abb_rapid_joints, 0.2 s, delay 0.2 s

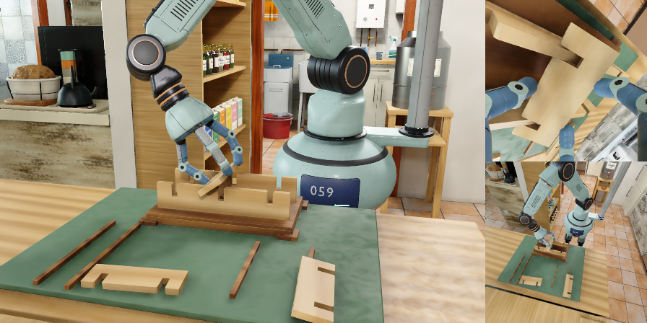R joints 40 35 98 32 71 -148, 401 -187 102, 1 59 -81, 0 81 59, 65, tips 0 -42 147, 34 21 146, -34 21 146. Torso joints 314. Base. Camera 1211 52 358, -93 -23 -27, -24 97 0
MoveAbsJ [39.6,35.0,98.2,31.9,71.2,-147.8], vmax, fine, tool0;
g_MoveTo 65.4;
Set_thumb [0.0,-41.7,146.7];
Set_index [34.4,20.7,146.5];
Set_middle [-34.5,20.8,146.4];
Set_torso [314.4];
Set_base [0.0,0.0,0.0];

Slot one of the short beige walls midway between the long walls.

MoveAbsJ [39.6,34.9,98.3,31.8,71.1,-147.8], vmax, fine, tool0;
g_MoveTo 75.8;
Set_thumb [0.0,-46.9,146.9];
Set_index [39.7,24.1,146.6];
Set_middle [-39.8,24.2,146.4];
Set_base [0.1,0.0,0.0];
